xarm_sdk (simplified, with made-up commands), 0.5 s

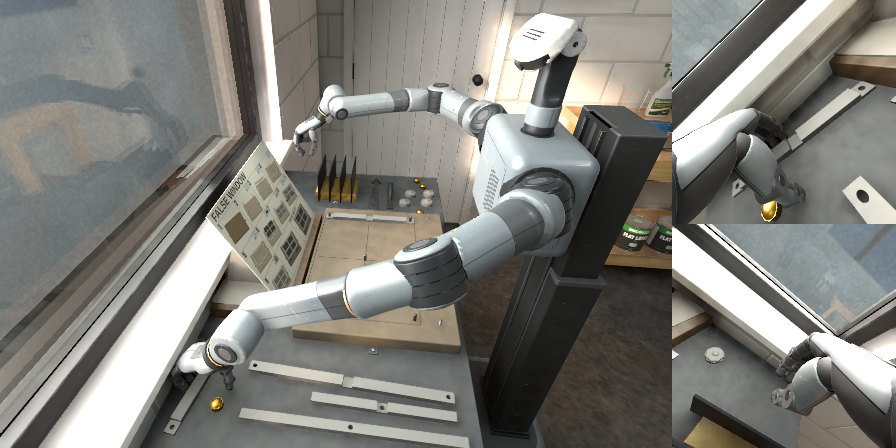R 661 -435 129, 0 1 -100, 100 -1 0, 19, tips 17 29 124, 25 64 125, 6 64 124, -13 40 67. L 716 407 -19, 1 0 -100, -98 18 -2, 70, tips 17 -3 123, 27 -90 125, 6 -90 125, -16 -89 121. Base. Camera 379 858 718, 11 -81 -57, -99 -13 -1
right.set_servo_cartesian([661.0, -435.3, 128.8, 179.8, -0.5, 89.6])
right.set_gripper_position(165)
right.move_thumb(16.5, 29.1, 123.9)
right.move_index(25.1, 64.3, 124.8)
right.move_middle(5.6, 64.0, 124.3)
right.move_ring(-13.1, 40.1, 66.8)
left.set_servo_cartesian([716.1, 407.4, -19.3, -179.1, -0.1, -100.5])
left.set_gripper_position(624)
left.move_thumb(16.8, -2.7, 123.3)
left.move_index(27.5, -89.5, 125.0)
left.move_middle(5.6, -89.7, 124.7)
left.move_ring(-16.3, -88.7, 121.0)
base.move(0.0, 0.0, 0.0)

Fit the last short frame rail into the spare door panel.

right.set_servo_cartesian([661.5, -435.1, 128.6, 179.8, -0.5, 89.6])
right.set_gripper_position(160)
right.move_thumb(16.5, 29.2, 123.9)
right.move_index(24.9, 63.5, 124.3)
right.move_middle(5.6, 63.6, 124.0)
right.move_ring(-13.1, 39.9, 67.0)
left.set_servo_cartesian([716.3, 408.0, -21.6, -179.1, -0.1, -100.5])
left.set_gripper_position(487)
left.move_thumb(16.8, -11.1, 124.2)
left.move_index(27.2, -82.4, 124.9)
left.move_middle(5.6, -81.0, 124.7)
left.move_ring(-15.9, -79.4, 121.0)
